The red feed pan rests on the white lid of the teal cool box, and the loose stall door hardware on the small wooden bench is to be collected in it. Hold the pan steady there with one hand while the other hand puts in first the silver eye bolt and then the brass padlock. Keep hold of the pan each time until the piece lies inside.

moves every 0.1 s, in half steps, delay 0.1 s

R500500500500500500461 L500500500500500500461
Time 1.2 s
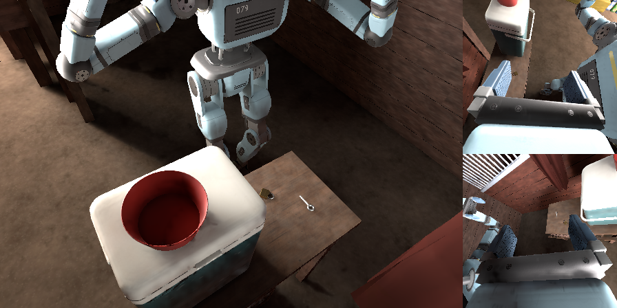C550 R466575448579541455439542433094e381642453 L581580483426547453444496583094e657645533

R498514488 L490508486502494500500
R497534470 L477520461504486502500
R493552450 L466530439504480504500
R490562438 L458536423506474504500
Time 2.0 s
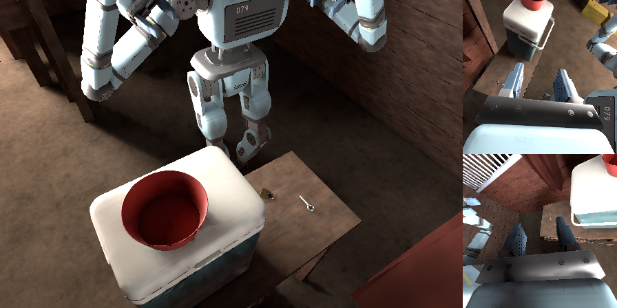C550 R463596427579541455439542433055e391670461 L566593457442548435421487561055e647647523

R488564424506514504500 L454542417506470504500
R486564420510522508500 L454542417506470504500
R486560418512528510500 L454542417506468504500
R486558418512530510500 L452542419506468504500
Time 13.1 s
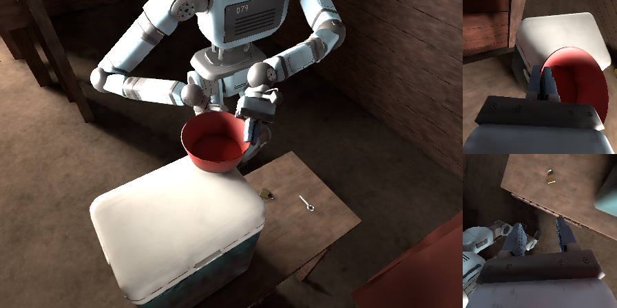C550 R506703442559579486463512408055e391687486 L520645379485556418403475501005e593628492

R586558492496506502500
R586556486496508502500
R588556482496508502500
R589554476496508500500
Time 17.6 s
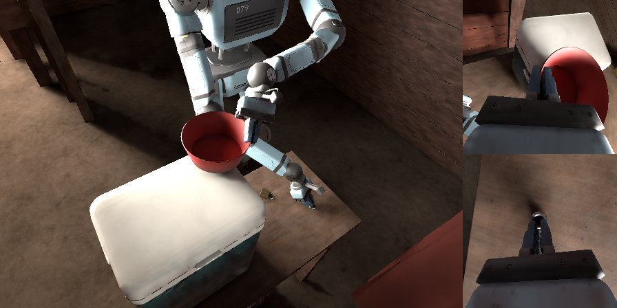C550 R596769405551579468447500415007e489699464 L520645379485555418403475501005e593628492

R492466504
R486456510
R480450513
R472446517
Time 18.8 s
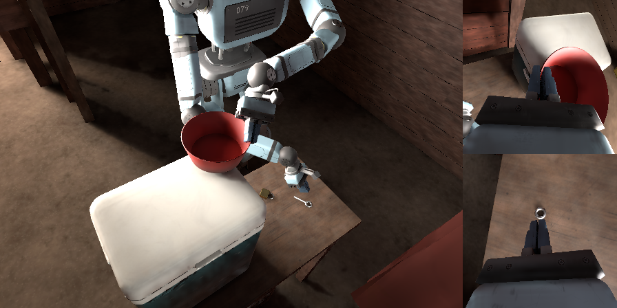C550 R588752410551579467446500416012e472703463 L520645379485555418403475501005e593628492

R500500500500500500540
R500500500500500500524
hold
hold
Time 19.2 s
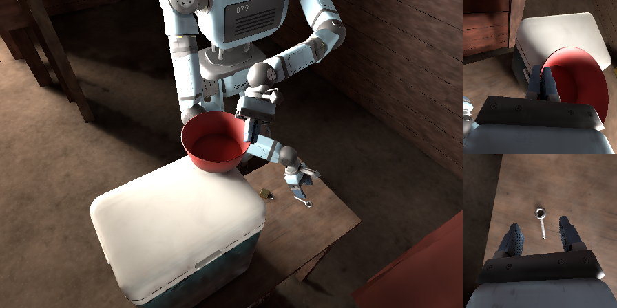C550 R588752410551579467446500416065e472703463 L520645379485555418403475501005e593628492

R508522496
R514542490
R516552490
R514554490
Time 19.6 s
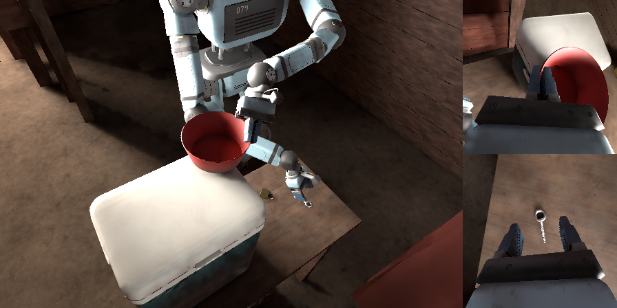C550 R590758408551579467446500416065e475703463 L520645379485555418403475501005e593628492

R510550492
R506540494
R504528498
R502520500
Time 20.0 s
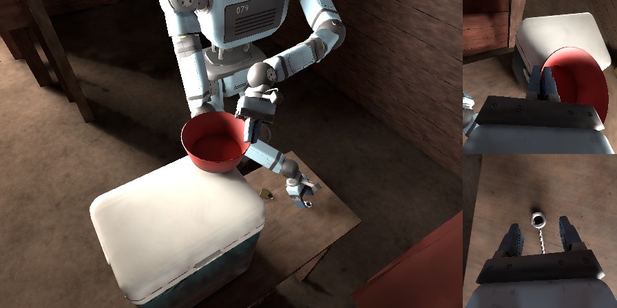C550 R592769407551579467446500416065e483702464 L520645379485555418403475501005e593628492

R502510500
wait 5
R500504498
hold
hold
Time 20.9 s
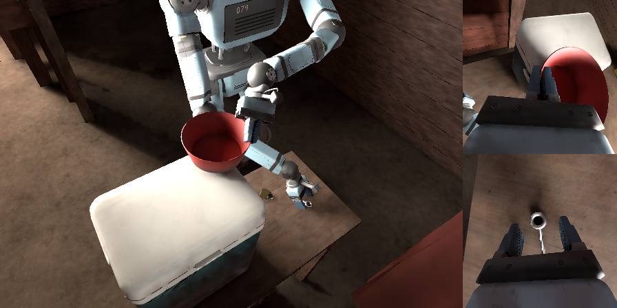C550 R592770407551579467446500416065e484701465 L520645379485555418403475501005e593628492

R500504498500500500460
R500504498500500500460
R500504498500500500460
R500504498500500500460
R502504500500500500460
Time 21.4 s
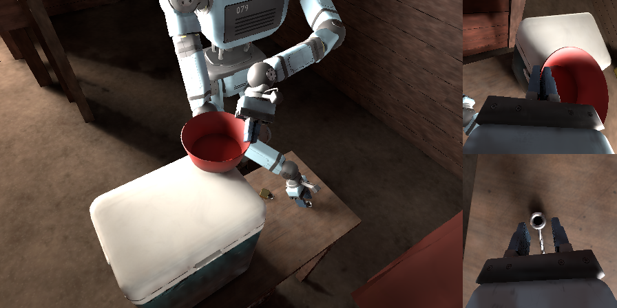C550 R592770407551579467446500416029e484701464 L520645379485555418403475501005e593628492

hold
hold
hold
R498496500
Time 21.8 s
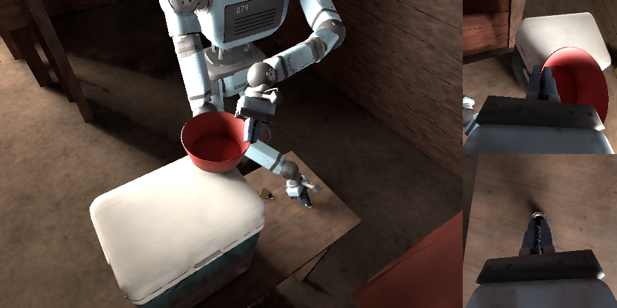C550 R592770407551579468447500415007e484701465 L520645379485555418403475501005e593628492

R498484500
R494466504
R488456508
R478450513
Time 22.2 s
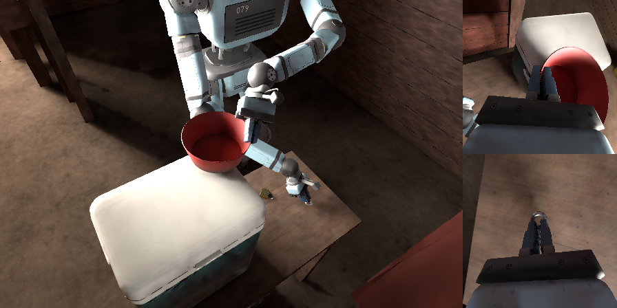C550 R591764408551579467446500416007e479702464 L520645379485555418403475501005e593628492

R472446517
R467448519
R471452519
R480468515
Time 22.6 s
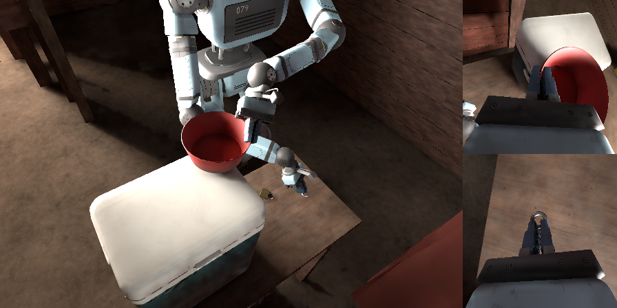C550 R584752412551579467446500416007e468704464 L520645379485555418403475501005e593628492

R490486506
hold
hold
hold
R478484507502502498500
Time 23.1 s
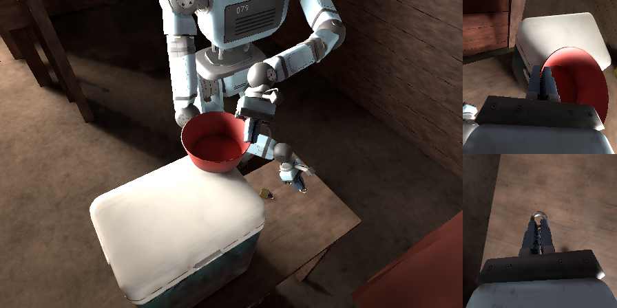C550 R583750413551579467446500416007e466704464 L520645379485555418403475501005e593628492

R454466517504504498500
R437454522504506500500
R429448524506506500500
R425444526508506500500
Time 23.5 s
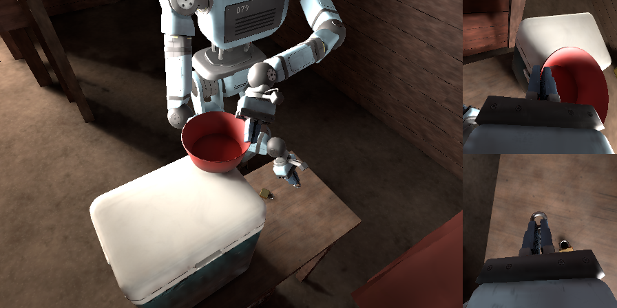C550 R572742417551580468444503418007e452705466 L520645379485555418403475501005e593628492

R421440526508506500500
R421440526506506500500
R421438526506506500500
R421436526508508500500
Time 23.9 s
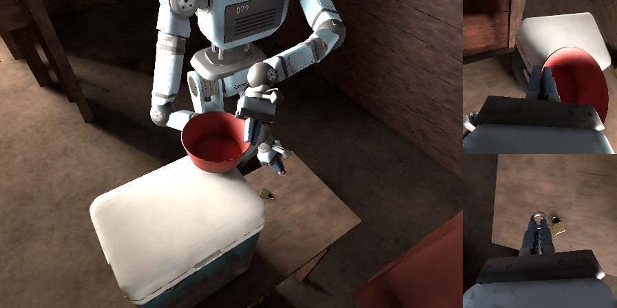C550 R555729423549581470440507421007e435703467 L520645379485555418403475501005e593628492

R421436522508508500500
R423434522508506500500
R423432520508506500500
R426432518508506500500
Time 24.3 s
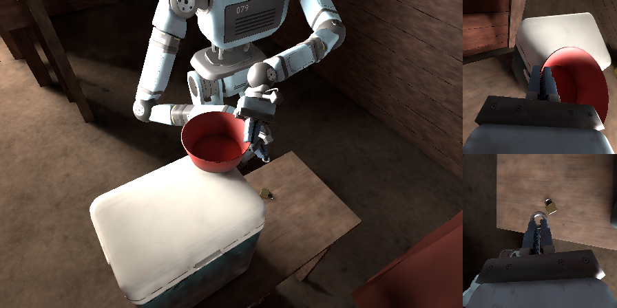C550 R539716427548583472436511424007e423699468 L520645379485555418403475501005e593628492

R428430518508508500500
R428426516508508500500
R430424514508506500500
R432422510506504498500
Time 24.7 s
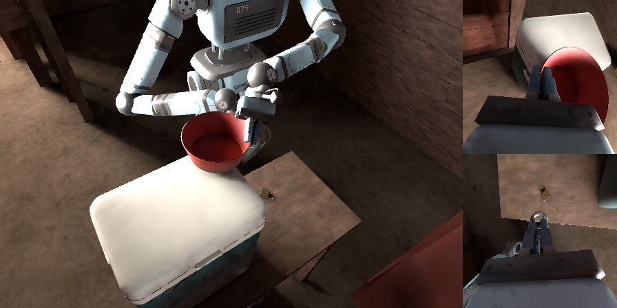C550 R521698432547585474432516429007e405688467 L520645379485555418403475501005e593628492

R434422508506502498500e442450496
R438418502506500498500
R444414499504500496500
R450410493504500496500
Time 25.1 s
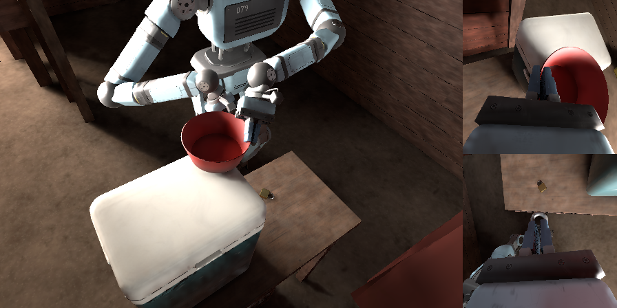C550 R507680434548585477431520430007e392676466 L520645379485555418403475501005e593628492

R456406487504500496500
R465404477504498496500
R471404471504498496500
R475406465506500498500e501462462
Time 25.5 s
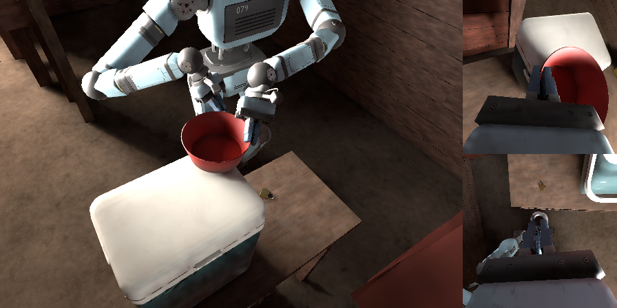C550 R497659430551584480432525431007e387665460 L520645379485555418403475501005e593628492

R477410457506500498500
R479416447504500496500
R484422438504500496500
R492436424504498496500
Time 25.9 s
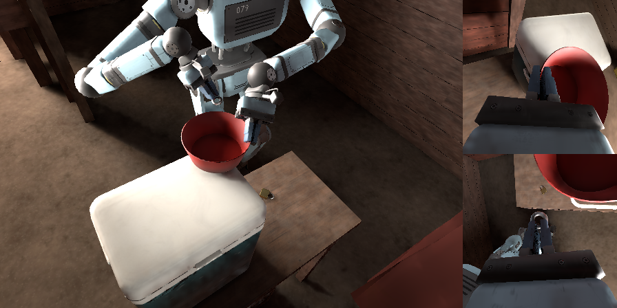C550 R492639420553583484433529432007e389655451 L520645379485555418403475501005e593628492

R502456412504498496500
R512482404504500496500e539492459
R521506403e549512461
R530536413502500498500
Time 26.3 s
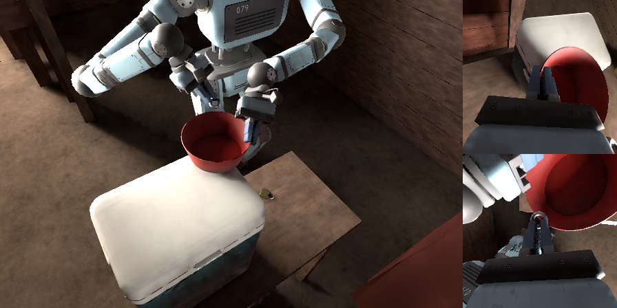C550 R493631400555583488435533432007e397652442 L520645379485555418403475501005e593628492

R536558429
R535572453
R531576475
R526570489
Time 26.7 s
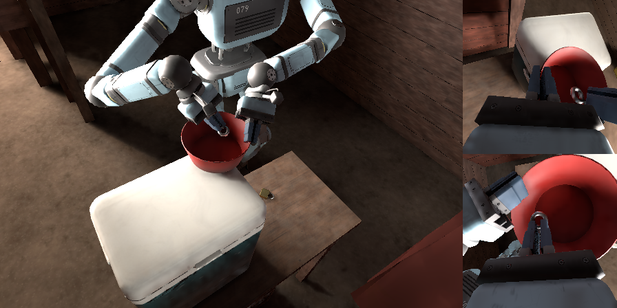C550 R501644386556582489435534432007e404658440 L520645379485556418403475501005e593628492

R522558495
R516544496
R512532500
R506516500
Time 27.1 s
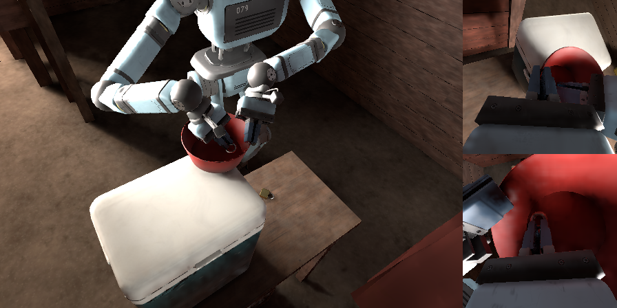C550 R505656385556582488435534432007e405662441 L520645379485555418403475501005e593628492

hold
hold
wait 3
R498498502
hold
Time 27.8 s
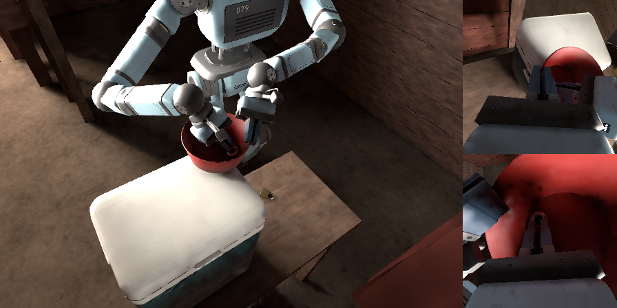C550 R506657385555582488435534432007e405662441 L520645379485555418403475501005e593628492

hold
hold
R500500498500500500517
hold
hold
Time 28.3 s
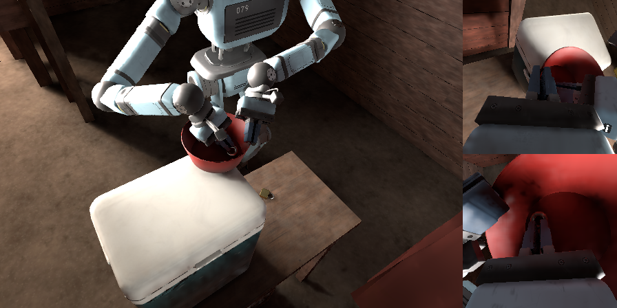C550 R505657385555582488435534432008e405662441 L520645379485555418403475501005e593628492

hold
R496490502
R488472504e496494498
R480452505e492486496
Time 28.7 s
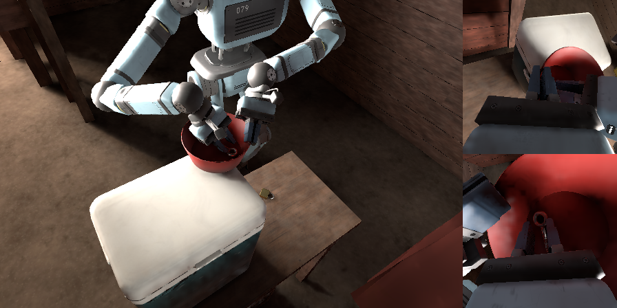C550 R505655385555582488435534432024e405662441 L520645379485555418403475501005e593628492

R474438507
R468430515498498500500
R461426531496494500500
R457434551494490500500
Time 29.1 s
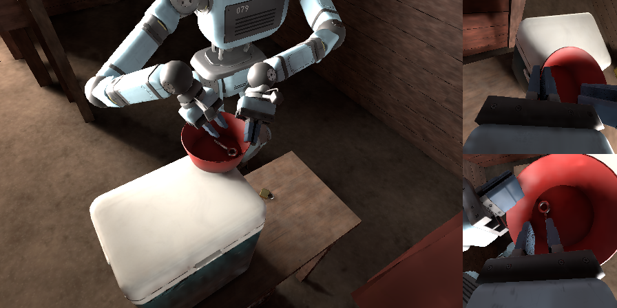C550 R497639389556582488436533430024e400654440 L520645379485555418403475501005e593628492

R456452573494488502500e451474529
R462478589494488502500e451486541
R472502595494488502500e453508551
R482524596494486502500e467532553
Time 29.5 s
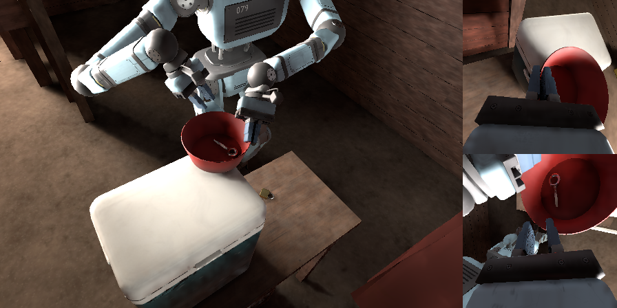C550 R489633408556582488442528423024e389652449 L520645379485555418403475501005e593628492

R494542592494486502500e485556552
R506560582494488502500e495562550
R520574569496488502500
R531582555496488502500
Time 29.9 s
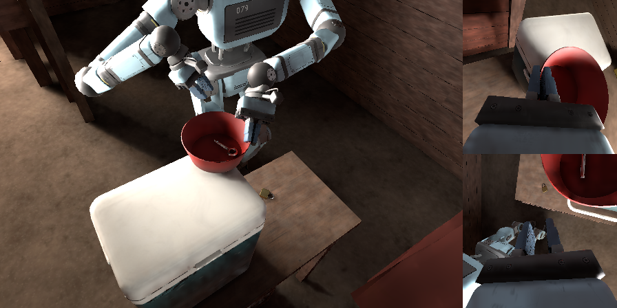C550 R490645426556582490450524417024e387664460 L520645379485555418403475501005e593628492

R537586543494488500500
R541590533494488500500
R545590525494488502500
R548590519494490502500
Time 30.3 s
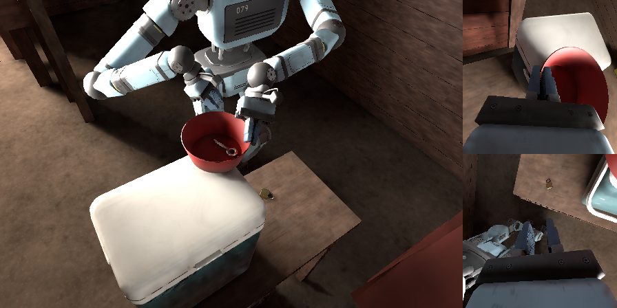C550 R499665434556582491458519411024e388672467 L520645379485555418403475501005e593628492

R548590511492494500500e527546523
R548590507492498500500
R548592503492498500500
R548592499492498500500
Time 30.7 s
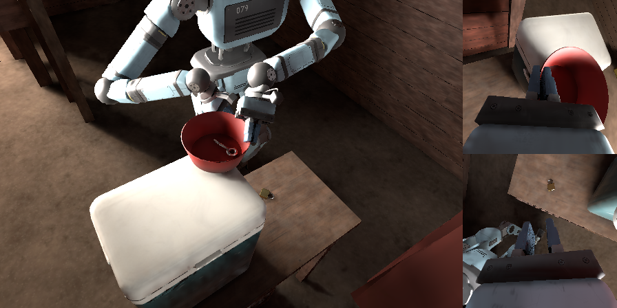C550 R510685436557582488461514409024e395683472 L520645379485555418403475501005e593628492

R546590497494500500500
R546590495494500500500
R548592493492498500500
R546590491492498500500
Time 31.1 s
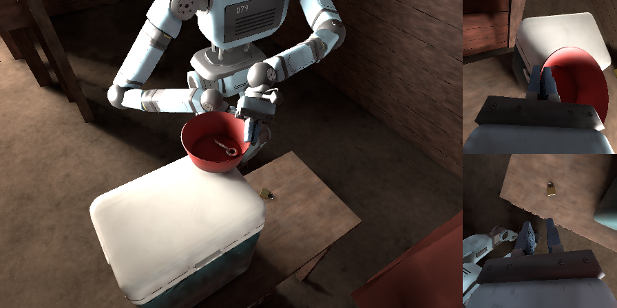C550 R519703435557581485461510408024e401690475 L520645379485555418403475501005e593628492

R546590489492500500500
R546592489492500500500
R546592487492498500500
R542586485492498500500
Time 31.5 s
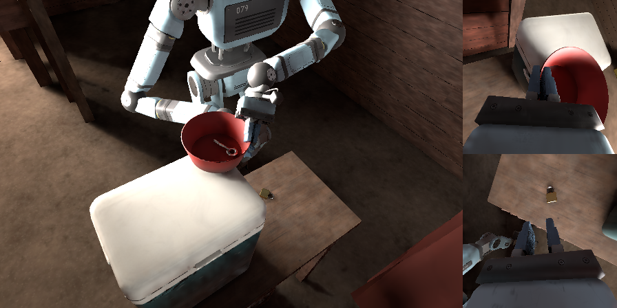C550 R530724433557580481463504407024e411699480 L520645379485555418403475501005e593628492

R540580487494500500500
R536572489496500500500
R530560489
R522546491
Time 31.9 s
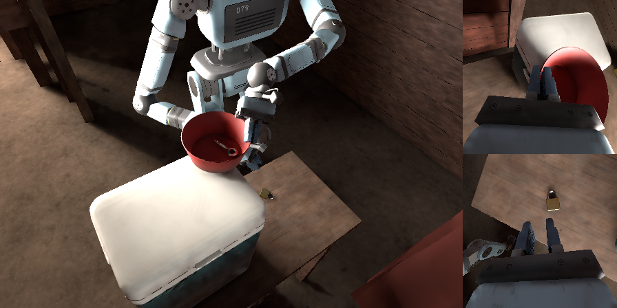C550 R539743430557579478464500407024e422705483 L520645379485555418403475501005e593628492

R516534494
R510522496
hold
R500500498
